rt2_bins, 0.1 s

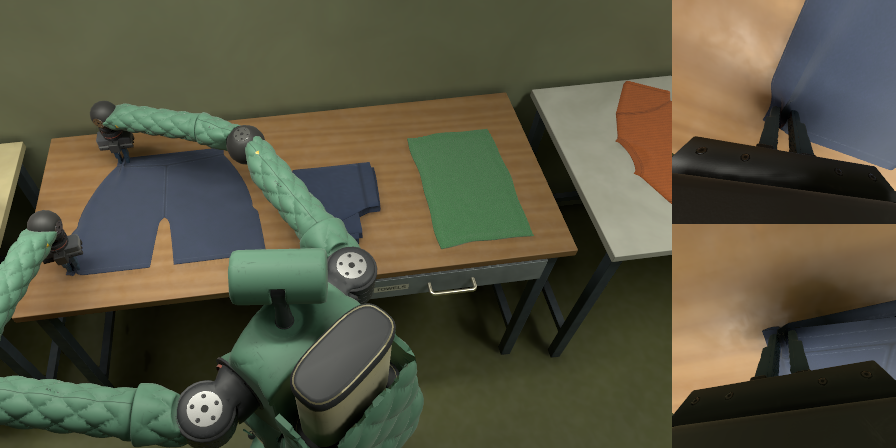R 1067 -172 145, 0 0 -100, -64 -76 0, 14. L 815 198 145, 1 0 -100, -50 -87 0, 14. Base. Camera -462 380 1656, 41 -44 -80, -74 -67 -2

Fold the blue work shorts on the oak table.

0 127 127 128 128 128 128 231 127 127 128 128 128 128 231 128 128 128
